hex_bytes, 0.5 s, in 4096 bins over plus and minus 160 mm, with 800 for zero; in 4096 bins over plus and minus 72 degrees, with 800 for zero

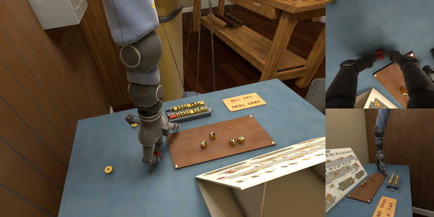R -64 504 328, 0 100 0, 45 0 89, 64, tips 0 -16 177, 15 15 179, -15 125 156. Base. Camera 528, -7 68 73, 100 10 0

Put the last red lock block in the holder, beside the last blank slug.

8048116B6800800800AC9800800800800800800800800800800800800
